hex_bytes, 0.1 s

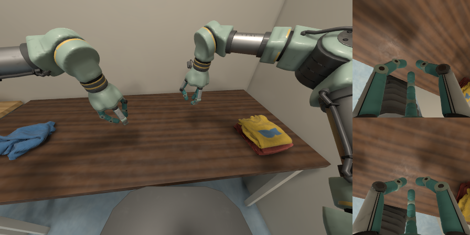R 69 283 468, -13 98 18, 97 16 -18, 24, tips 0 -20 146, 17 10 147, -18 10 147. L -206 294 339, 9 98 20, 27 -22 94, 24, tips 0 20 147, 18 -10 147, -17 -10 147. Base. Head 0 40. Camera 1293, 0 65 76, 100 0 0

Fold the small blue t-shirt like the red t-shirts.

7FE7FC800800800800D43800800800800800800800800800800800800800800800D4C8008008008008008008008008007CE84D861800800
